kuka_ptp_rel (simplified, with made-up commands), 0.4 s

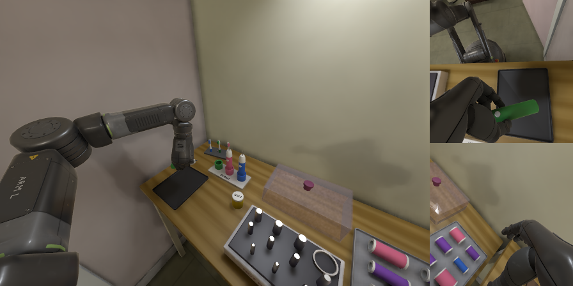R joints 62 83 -8 125 -92 100 -144, 380 -373 258, 0 0 -100, 100 0 0, 96, tips 15 -12 123, 21 106 124, 4 106 125, -13 107 122, -28 104 102. L joints 123 53 -111 89 109 -100 -126, 497 357 127, 38 24 -90, 86 27 43, 10, tips 15 -30 124, 15 -65 125, 6 -45 63, -10 -43 56, -22 -42 51. Torso joints 181. Base. Head 24 25. Camera 163 38 502, 75 38 -55, 41 -91 -7

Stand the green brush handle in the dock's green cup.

R: PTP_REL {A1 0.69, A2 -0.33, A3 -0.10, A4 -0.10, A5 0.02, A6 0.57, A7 0.01}
L: PTP_REL {A1 0.59, A2 3.50, A3 2.29, A4 -0.09, A5 5.71, A6 9.38, A7 5.12}
L: GRIP(0.0)
SET_torso({t1 -1.3})
